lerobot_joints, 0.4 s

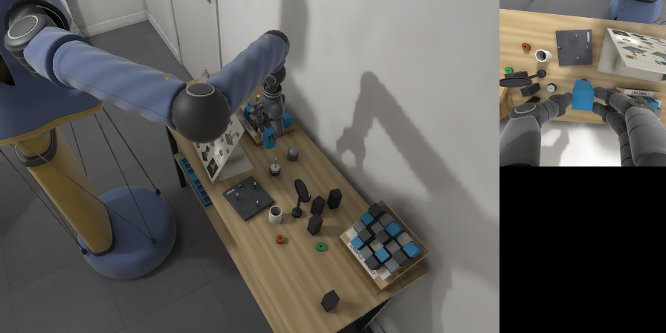R joints 105 61 -116 111 -76 2 41, 681 -437 295, 0 0 -100, -13 99 0, 30, tips 0 -27 176, 15 26 177, -15 25 178. Torso joints 891. Base. Camera 246 -1257 1296, 24 56 -79, 92 -40 0
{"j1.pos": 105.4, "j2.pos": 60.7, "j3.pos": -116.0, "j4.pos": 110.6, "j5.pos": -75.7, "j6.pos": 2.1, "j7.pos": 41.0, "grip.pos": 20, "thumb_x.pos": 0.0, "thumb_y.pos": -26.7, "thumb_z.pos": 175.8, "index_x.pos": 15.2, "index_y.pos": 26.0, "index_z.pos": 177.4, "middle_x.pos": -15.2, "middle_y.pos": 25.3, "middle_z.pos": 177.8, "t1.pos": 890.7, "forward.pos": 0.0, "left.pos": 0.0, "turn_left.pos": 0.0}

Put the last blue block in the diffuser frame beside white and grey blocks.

{"j1.pos": 104.4, "j2.pos": 50.7, "j3.pos": -118.3, "j4.pos": 108.9, "j5.pos": -70.6, "j6.pos": 2.8, "j7.pos": 49.4, "grip.pos": 10, "thumb_x.pos": 0.0, "thumb_y.pos": -4.4, "thumb_z.pos": 167.4, "index_x.pos": 15.2, "index_y.pos": 8.0, "index_z.pos": 171.4, "middle_x.pos": -15.2, "middle_y.pos": 6.5, "middle_z.pos": 170.9, "t1.pos": 890.6, "forward.pos": 0.0, "left.pos": 0.0, "turn_left.pos": 0.0}
